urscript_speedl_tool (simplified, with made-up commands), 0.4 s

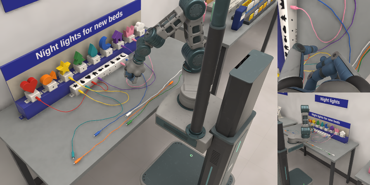R -51 965 1172, -27 94 20, 25 27 -93, 18, tips 0 -39 157, -16 0 127, 0 -2 144, 22 0 96. Base. Camera 1056, 0 67 74, 100 0 0

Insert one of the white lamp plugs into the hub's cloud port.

speedl(in_tool([-0.033, 0.212, -0.006, 0.06, -0.15, -0.67]), a=5)
rq_move(249)
set_thumb([0.000, 0.000, 0.000])
set_index([0.000, 0.000, 0.000])
set_middle([0.000, 0.000, 0.000])
set_ring([0.000, 0.000, 0.000])
set_base([0.000, 0.000, 0.000])
